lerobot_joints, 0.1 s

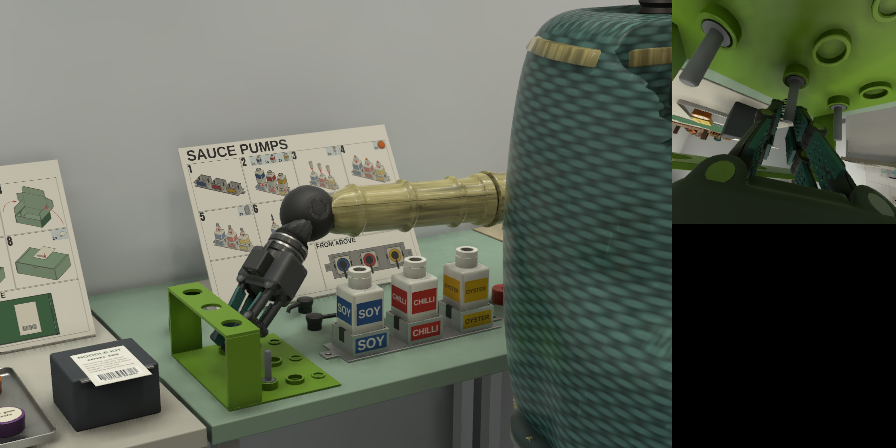R joints 69 16 94 105 94 50 -31, 535 310 60, -29 69 -66, -93 -36 3, 17. Torso joints 656. Camera -858 918 660, 84 -47 -27, -49 -87 -1
{"j1.pos": 68.5, "j2.pos": 15.7, "j3.pos": 94.0, "j4.pos": 104.6, "j5.pos": 94.0, "j6.pos": 50.0, "j7.pos": -31.2, "grip.pos": 15, "t1.pos": 655.6}

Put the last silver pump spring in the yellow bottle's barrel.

{"j1.pos": 69.0, "j2.pos": 16.5, "j3.pos": 94.5, "j4.pos": 105.1, "j5.pos": 94.9, "j6.pos": 50.5, "j7.pos": -31.4, "grip.pos": 0, "t1.pos": 655.6}
